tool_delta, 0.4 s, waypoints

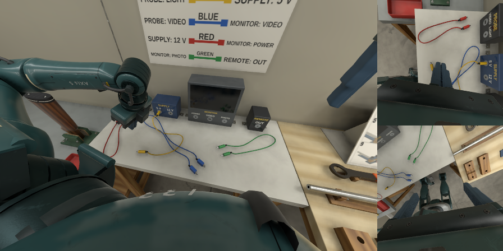R 257 94 120, 0 100 0, 90 0 -44, 110. L -196 312 306, -37 91 19, 45 0 90, 1. Base. Head 26 46. Camera 1301, 0 72 70, 100 0 0

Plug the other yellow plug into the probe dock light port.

R500500500 L439483582522500454527 B500500500
